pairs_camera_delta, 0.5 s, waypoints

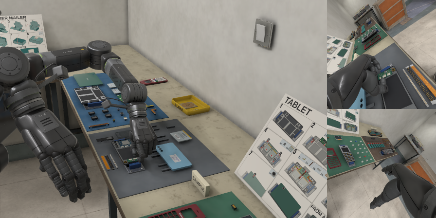R -192 130 650, -3 91 42, 81 26 -52, 96, tips 15 -12 123, 21 106 124, 4 106 125, -13 107 122, -28 104 102. L -86 166 1124, -8 94 33, -40 -33 85, 15, tips 17 -26 106, 18 -68 108, 7 -43 74, -10 -40 66, -21 -39 60. Base. Camera 647, 2 -91 -42

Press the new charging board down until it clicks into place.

R: position x=+0 y=+0 z=+0 | L: position x=+0 y=-2 z=-1 rotation rx=+0.1 ry=-1.8 rz=-0.8 grip=-1 thumb thumb_x=+0 thumb_y=+0 thumb_z=+0 index index_x=+0 index_y=+0 index_z=+0 middle middle_x=+0 middle_y=-1 middle_z=+0 ring ring_x=+0 ring_y=+0 ring_z=-1 little little_x=-1 little_y=+0 little_z=-1 | base forward=+0 left=+0 turn_left=+0.0
